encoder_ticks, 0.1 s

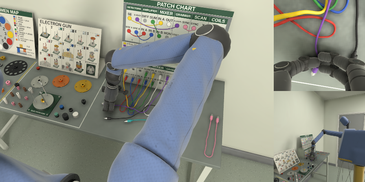R joints 100 16 -123 103 -49 5 -15, 696 54 856, -3 17 -99, -98 -18 0, 0, tips 0 -10 158, 15 6 160, -15 9 159. Torso joints 752. Base. Camera 24 -310 1843, 63 19 -75, 29 -96 0
3181,2234,653,3222,1485,2103,1880,0,0,-10,158,15,6,160,-15,9,159,752,0,0,2048

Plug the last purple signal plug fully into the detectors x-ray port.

3181,2234,653,3222,1485,2103,1880,13,0,-19,158,15,17,160,-15,17,160,752,0,0,2048
